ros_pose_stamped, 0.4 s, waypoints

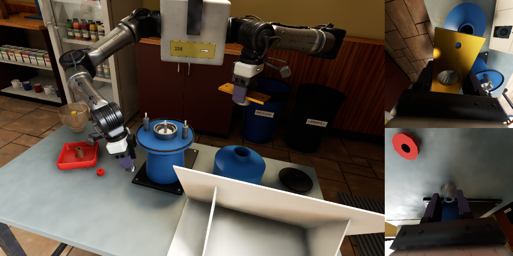R 589 -181 39, -2 26 -97, -100 -8 0, 33. L 510 179 275, 0 0 -100, 82 -58 0, 58. Camera 1156 25 552, -84 0 -54, -4 100 6
right_pose: {position: {x: 0.5892, y: -0.1806, z: 0.0386}, orientation: {x: -0.728, y: 0.673, z: 0.097, w: 0.087}}
right_gripper: {position: 0.0330}
left_pose: {position: {x: 0.5103, y: 0.1787, z: 0.2751}, orientation: {x: -0.888, y: -0.460, z: -0.001, w: 0.000}}
left_gripper: {position: 0.0577}

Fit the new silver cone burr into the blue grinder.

right_pose: {position: {x: 0.5896, y: -0.1806, z: 0.0348}, orientation: {x: -0.733, y: 0.668, z: 0.095, w: 0.086}}
right_gripper: {position: 0.0130}
left_pose: {position: {x: 0.5108, y: 0.1787, z: 0.2767}, orientation: {x: -0.888, y: -0.460, z: -0.002, w: 0.000}}
left_gripper: {position: 0.0469}
